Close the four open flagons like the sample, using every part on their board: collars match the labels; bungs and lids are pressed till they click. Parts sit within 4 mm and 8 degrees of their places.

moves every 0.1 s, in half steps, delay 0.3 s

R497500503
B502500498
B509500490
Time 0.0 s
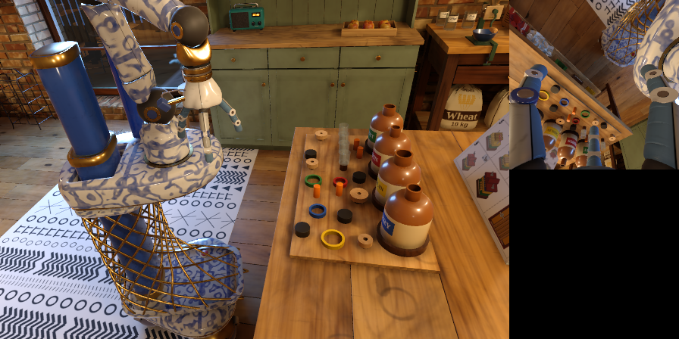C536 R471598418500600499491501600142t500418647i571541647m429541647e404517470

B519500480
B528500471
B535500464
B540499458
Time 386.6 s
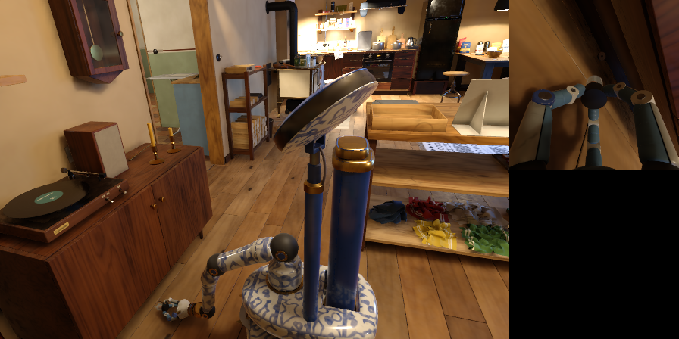C524 R365820528406520528515451586033t500476646i520512645m477512647e444729503

B510499500
B510499500
B510499500
B510499500
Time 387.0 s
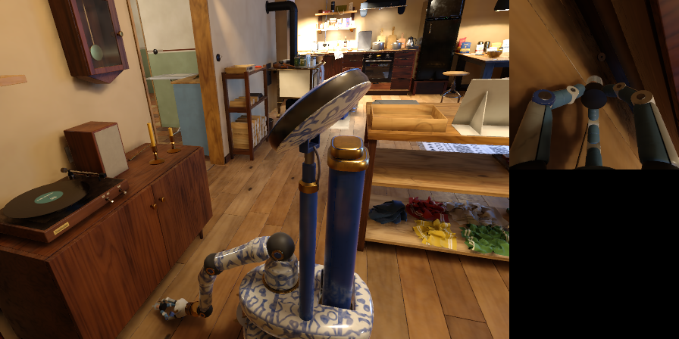C524 R362820530406520528515451586033t500476646i520512645m477512647e440729505

B510499500
B509499500
B508499500
B507499500
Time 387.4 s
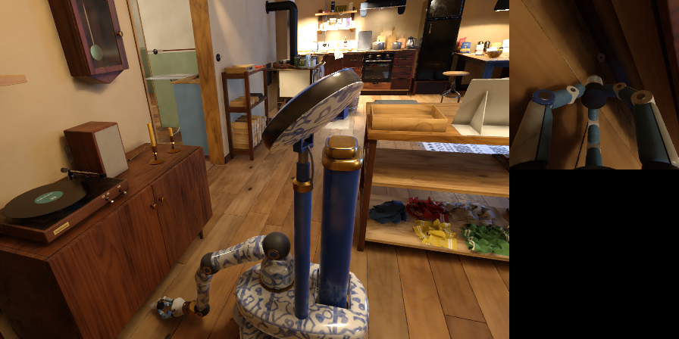C524 R357820531406520528515451586033t500476646i520512645m477512647e436729507

B505499500
B503499500
B502500500
hold
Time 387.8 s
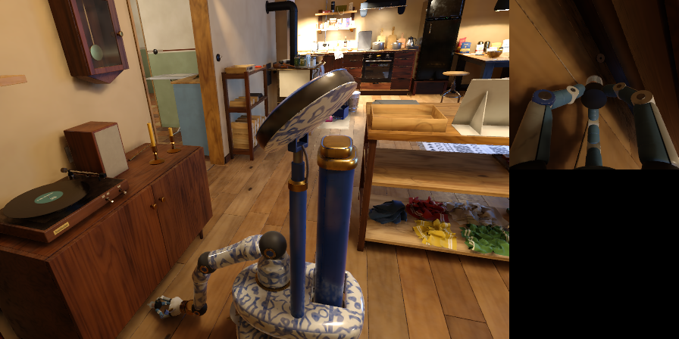C524 R355820532406520528515451586033t500476646i520512645m477512647e434729508

B501500500
B502499500
B504499500
B506499500
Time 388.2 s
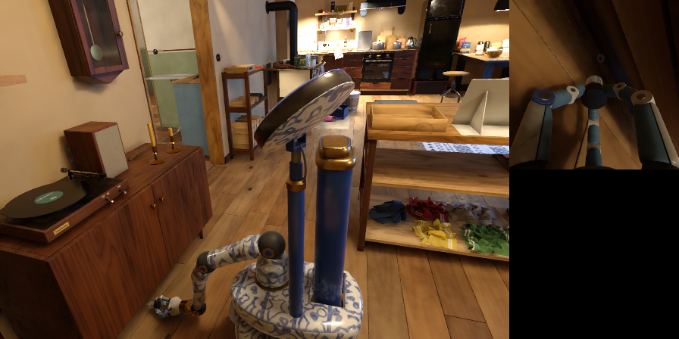C524 R354820533406520528515451586033t500476646i520512645m477512647e433729508

B507499500
B508499500
B509499500
B510499500
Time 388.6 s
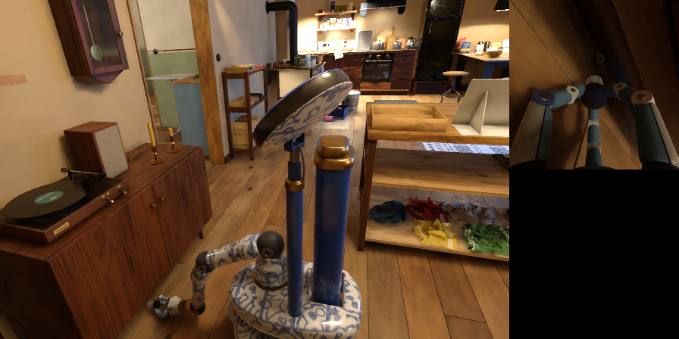C524 R352820534406520528515451586033t500476646i520512645m477512647e431729509

B510499500
B511499500
B511499500
B510499500
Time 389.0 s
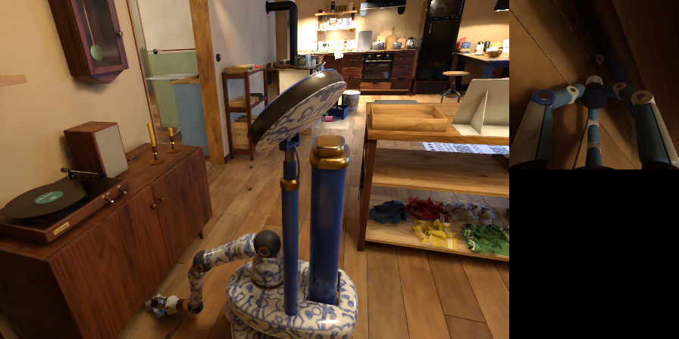C524 R349820535406520528515451586033t500476646i520512645m477512647e427729511

B509499500
B509499500
B509499500
B507499500
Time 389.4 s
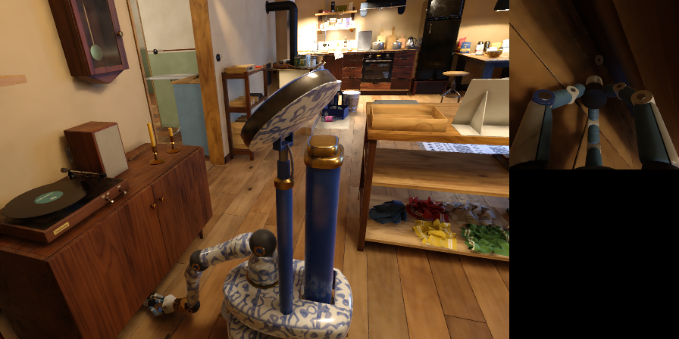C524 R344820537406520528515451586033t500476646i520512645m477512647e423729512

B506499500
B504499500
B503500500
hold
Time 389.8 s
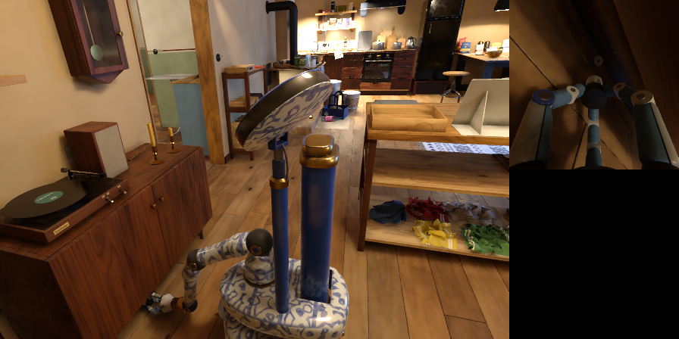C524 R341820538406520528515451586033t500476646i520512645m477512647e421729514

B502500500
B503499500
B505499500
B507499500
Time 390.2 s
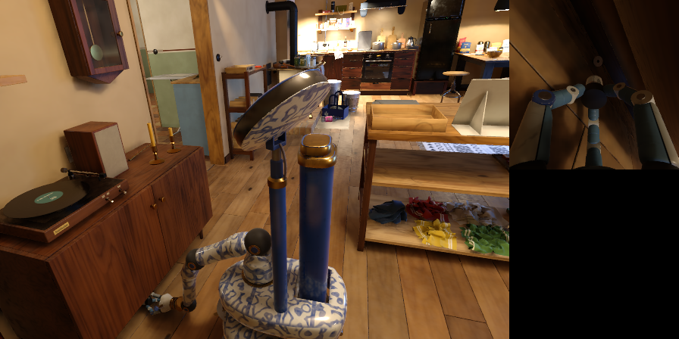C524 R340820539406520528515451586033t500476646i520512645m477512647e420729514

B509499500
B510499500
B509499500
B508499500
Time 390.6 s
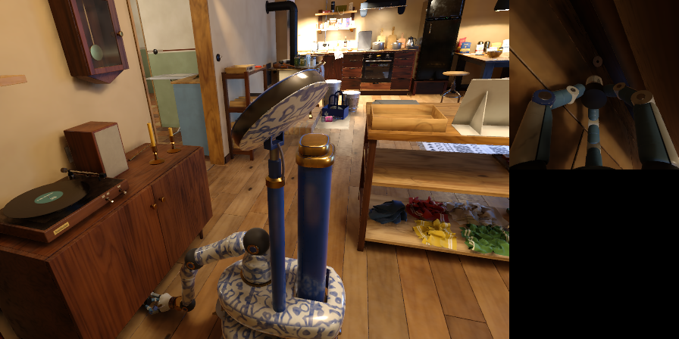C524 R338820540406520528515451586033t500476646i520512645m477512647e417729515

B507499500
B505500500
hold
hold
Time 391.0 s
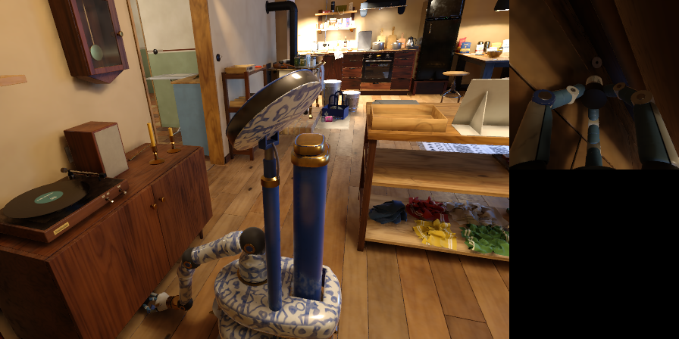C524 R335820541406520528515451586033t500476646i520512645m477512647e414729516

hold
hold
hold
B501500500
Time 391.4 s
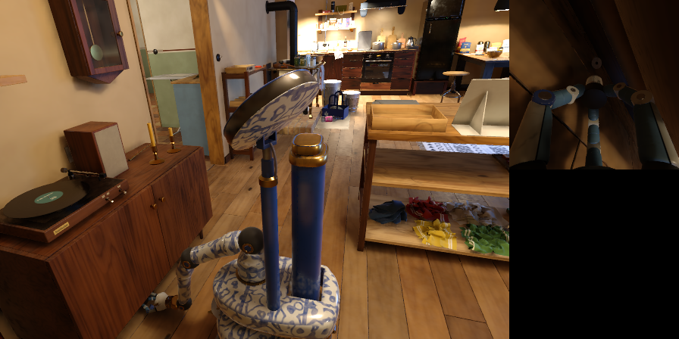C524 R334820541406520528515451586033t500476646i520512645m477512647e413729517

hold
B502500500
hold
B503500500
B503500500
B504500500
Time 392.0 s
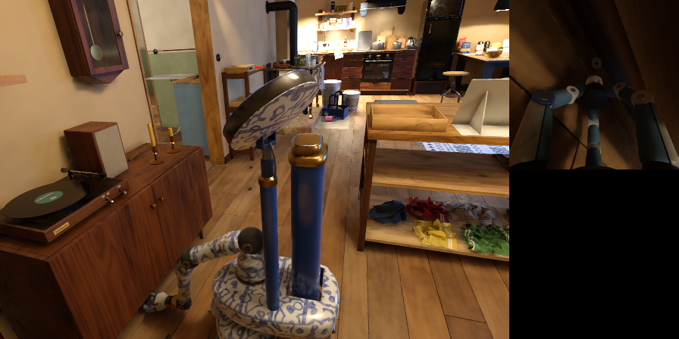C524 R333820541406520528515451586033t500476646i520512645m477512647e413729517

B503500500
B504500500
B504500500
B505500500
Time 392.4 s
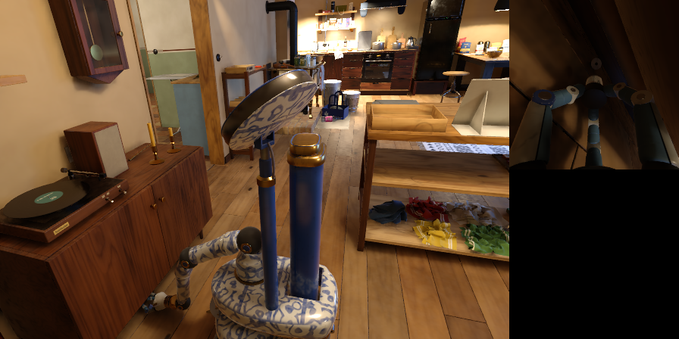C524 R332820542406520528515451586033t500476646i520512645m477512647e411729517

B505500500
B505500500
B505500500
B506500500
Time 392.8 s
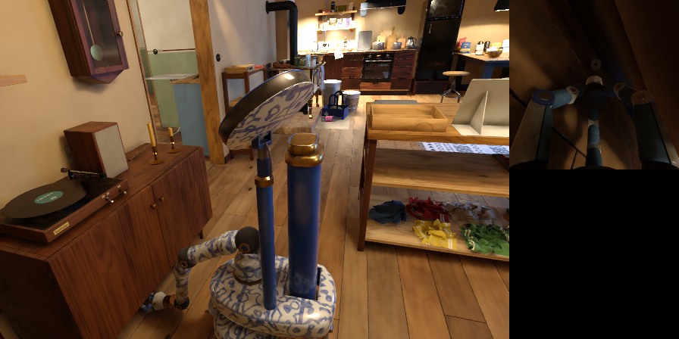C524 R330820542406520528515451586033t500476646i520512645m477512647e409729518

B506500500
B505500500
B505500500
B506500500
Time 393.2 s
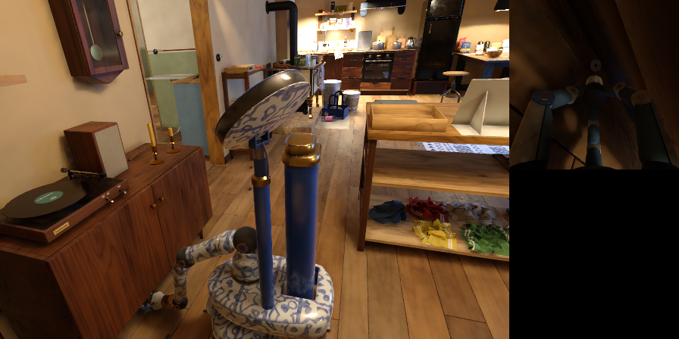C524 R328820543406520528515451586033t500476646i520512645m477512647e407729518

B506500500
B505500500
B505500500
B505500500
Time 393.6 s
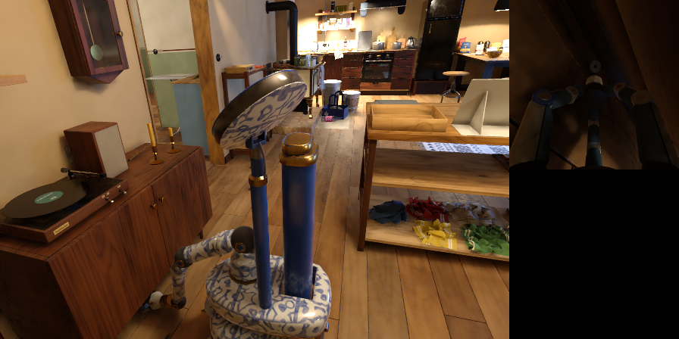C524 R326820544406520528515451586033t500476646i520512645m477512647e405729519

B505499499
B505499499
B505500500
B504501500
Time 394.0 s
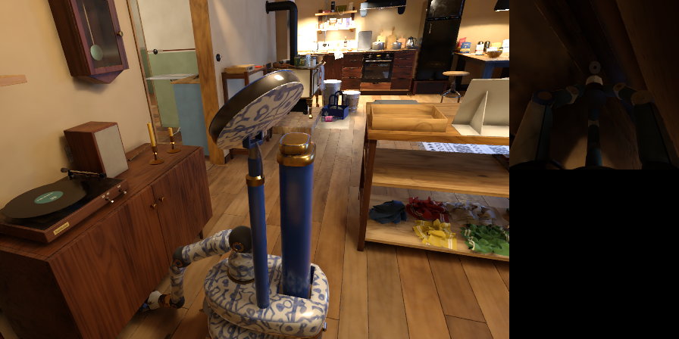C524 R324820545406520528515451586033t500476646i520512645m477512647e403729520

B503500500
B503500500
B503500500
B503500500
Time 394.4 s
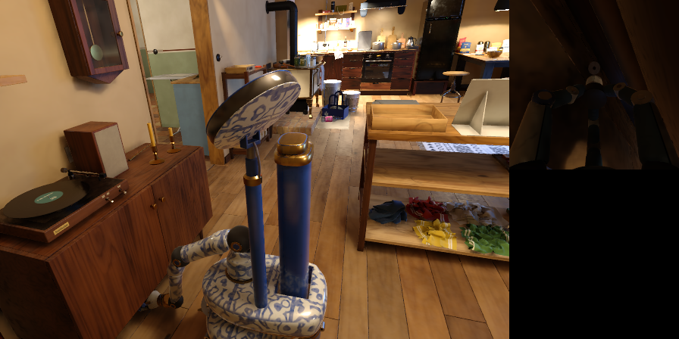C524 R322820545406520528515451586033t500476646i520512645m477512647e401729520

hold
B501500500
B501500500
hold
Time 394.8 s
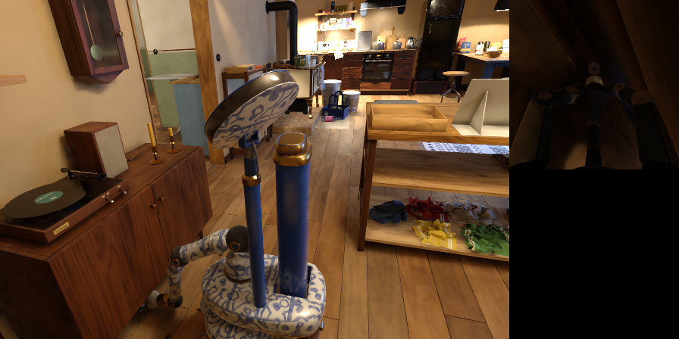C524 R321820545406520528515451586033t500476646i520512645m477512647e400729521

hold
B502500500
B505500500
B508500500
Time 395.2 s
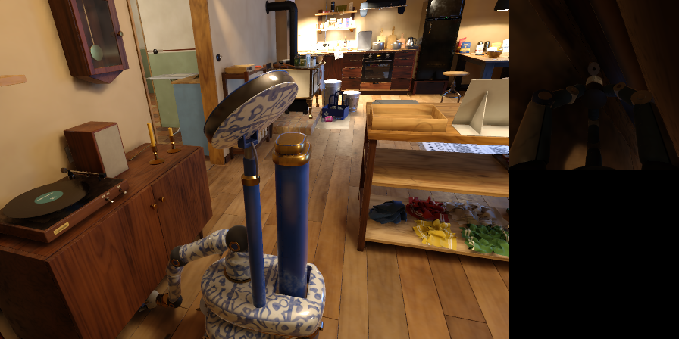C524 R321820546406520528515451586033t500476646i520512645m477512647e400729521

B508500500
B508500500
B507500500
B506500500
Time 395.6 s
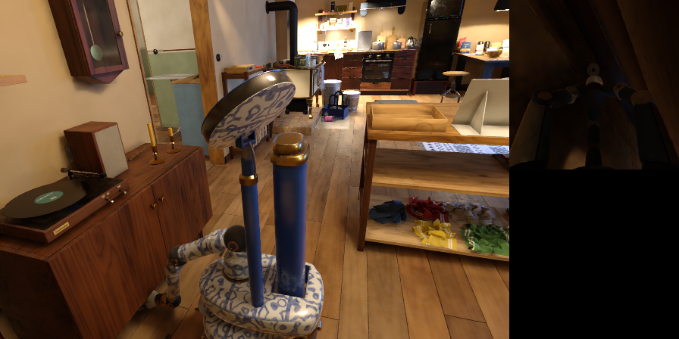C524 R318820546406520528515451586033t500476646i520512645m477512647e397729522

hold
hold
hold
R490500502
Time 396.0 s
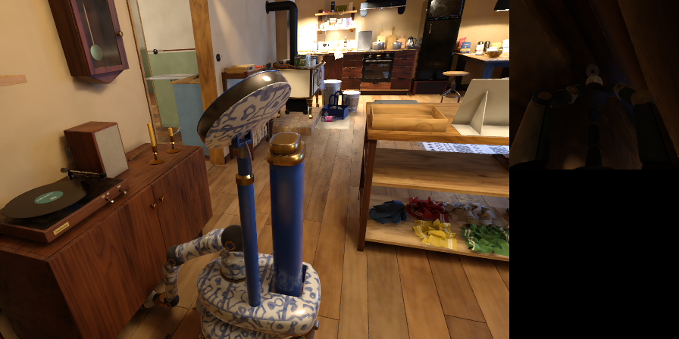C524 R316820547406520528515451586033t500476646i520512645m477512647e395729522

R480500505499500498500
R477502507
R477502507498502496500
R477502507
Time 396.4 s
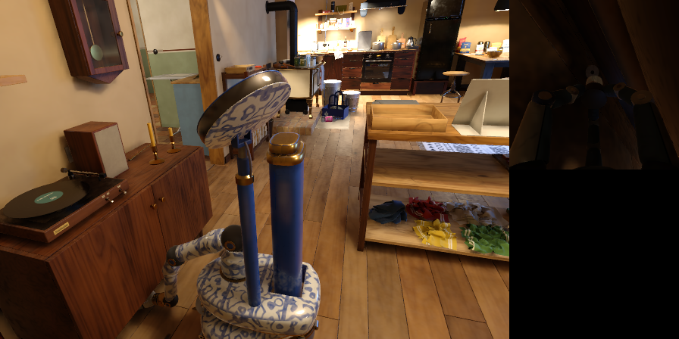C524 R314820547406520528515451586033t500476646i520512645m477512647e396729522

R476500505501502497500
R478502506500502496500
R480502505
R484502503
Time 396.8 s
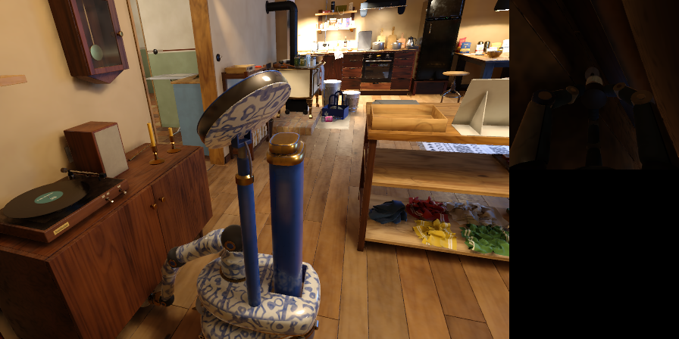C524 R308821549407522530515451586033t500476646i520512645m477512647e396731521

R490500502499500498500
R494498501
hold
R500500500
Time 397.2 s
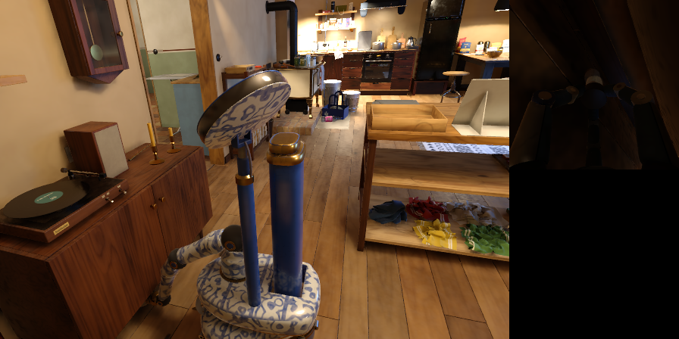C524 R305821550408524530515451586033t500476646i520512645m477512647e397733521

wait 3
R498500501499500498500
R498500501497500495500
R496500502499500494500
R496502502499498494500
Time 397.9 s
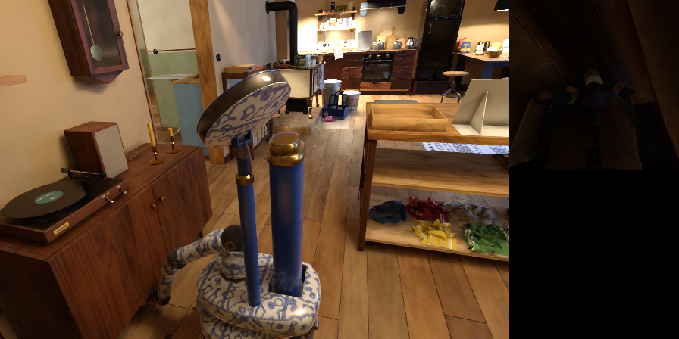C524 R305821550408525530515451586033t500476646i520512645m477512647e397732521

hold
hold
hold
R500498500
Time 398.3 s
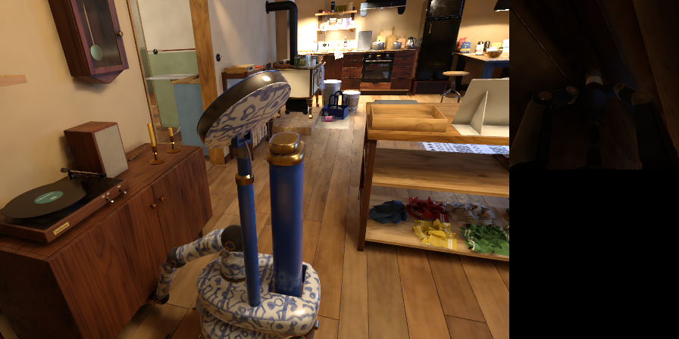C524 R304822550409529529512452587033t500476646i520512645m477512647e396731522

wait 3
R498498501
hold
R496500502
R496502502
R496502502
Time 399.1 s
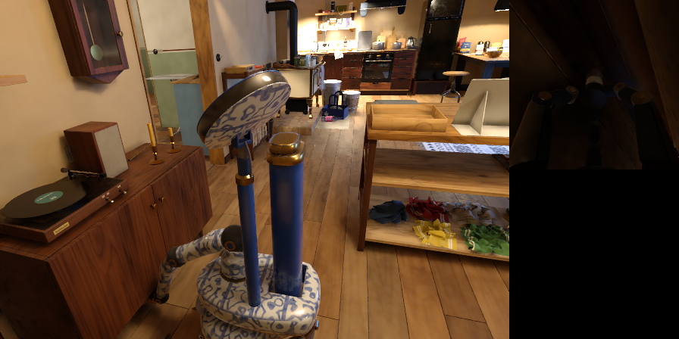C524 R304822550409529529512452587033t500476646i520512645m477512647e396730522

R496502502
R496502502
R496502502
hold
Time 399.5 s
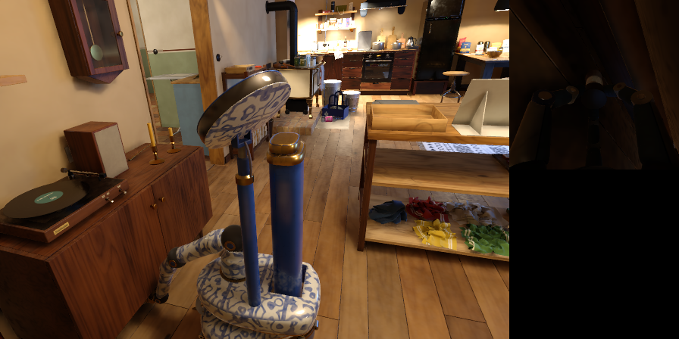C524 R303822550409529529512452587033t500476646i520512645m477512647e397732522

R497500499
hold
hold
hold
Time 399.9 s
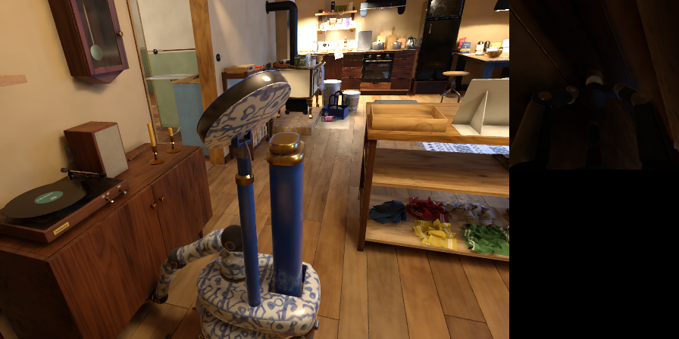C524 R303823551409529529512452587033t500476646i520512645m477512647e397733521

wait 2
R501500502
R503502501
hold
R502502499
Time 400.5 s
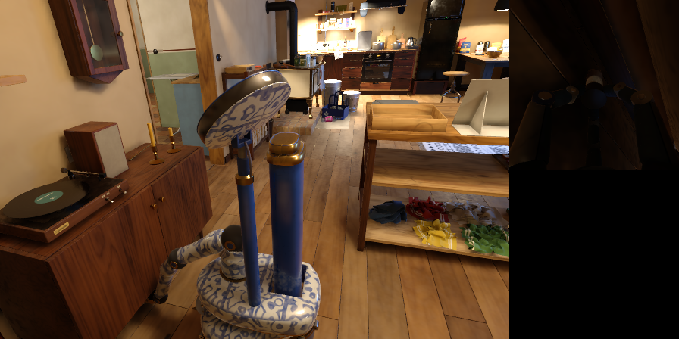C524 R303823551409529529512452587033t500476646i520512645m477512647e397733521

hold
R502500499
R502500499
hold
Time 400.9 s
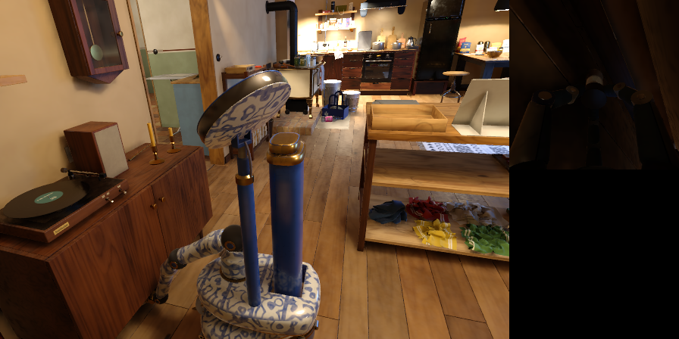C524 R303823551409529529512452587033t500476646i520512645m477512647e397733521

hold
hold
hold
R502500499
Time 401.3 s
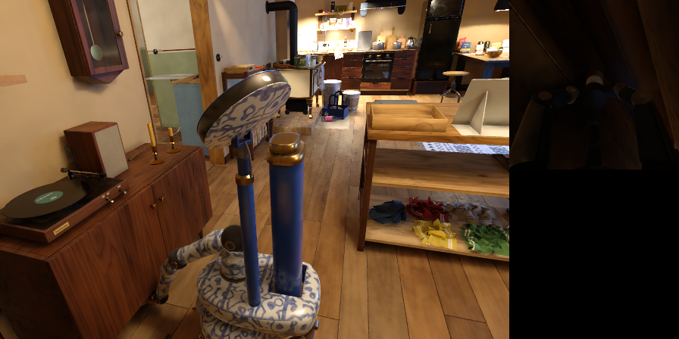C524 R303823550409529529512452587033t500476646i520512645m477512647e397733521

hold
R502500499
R502500499
R504500498
hold
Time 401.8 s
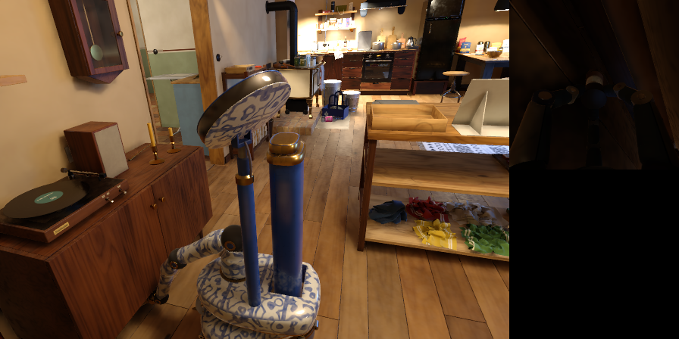C524 R304823550409529529512452587033t500476646i520512645m477512647e397733521

R502500499
hold
hold
hold
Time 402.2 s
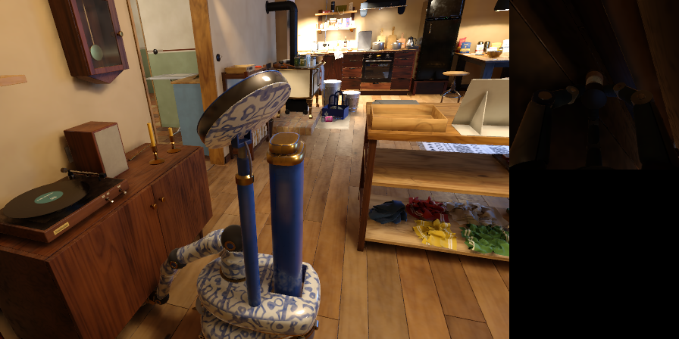C524 R304823550409529529512452587033t500476646i520512645m477512647e397733521

hold
R498500501
hold
R496500502
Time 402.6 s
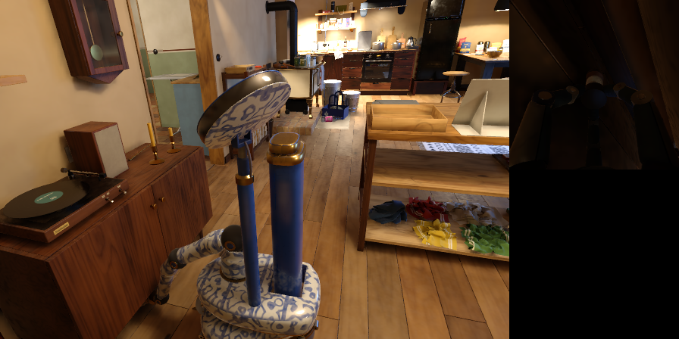C524 R304823550409529529512452587033t500476646i520512645m477512647e397733521

R496500502
R496502502
R496502502
R496502502
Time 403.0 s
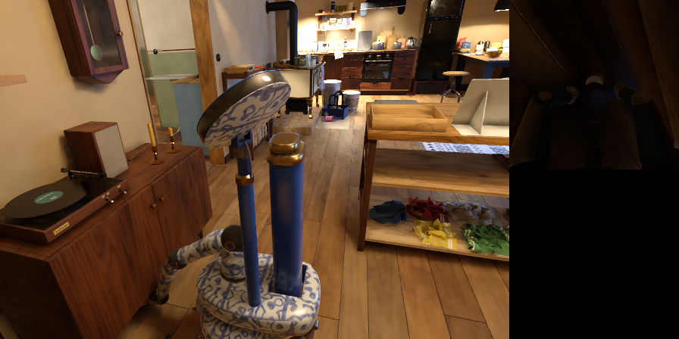C524 R304824550409529529512452587033t500476646i520512645m477512647e398733521

R496500502
hold
hold
hold
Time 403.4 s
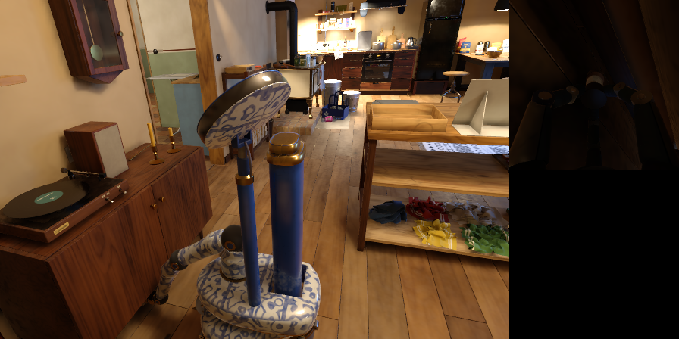C524 R303824551409529529512452587033t500476646i520512645m477512647e398735521

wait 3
R498498501
R496498502
R496500502
R496500500
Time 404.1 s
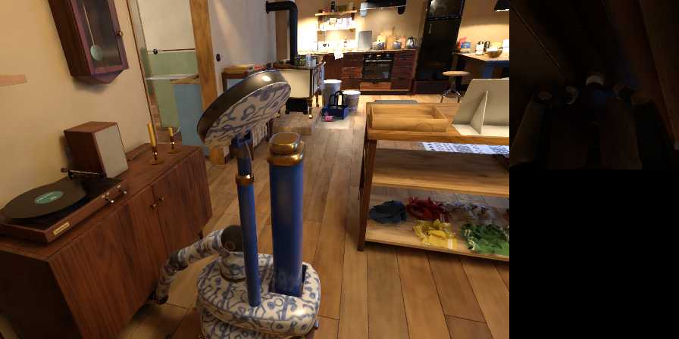C524 R303824551409529529512452587033t500476646i520512645m477512647e398735521

R494500501
hold
R498500501
hold
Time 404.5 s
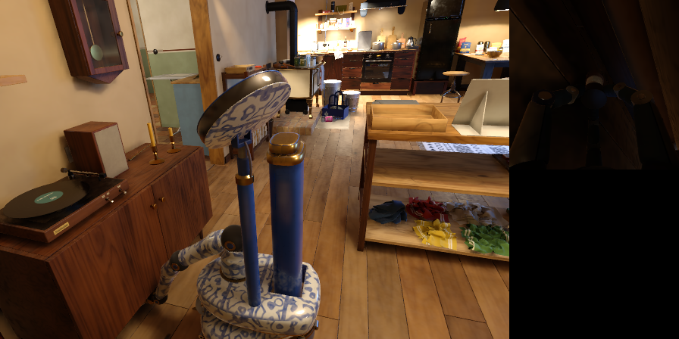C524 R301824551409529529512452587033t500476646i520512645m477512647e399736521

hold
hold
hold
hold
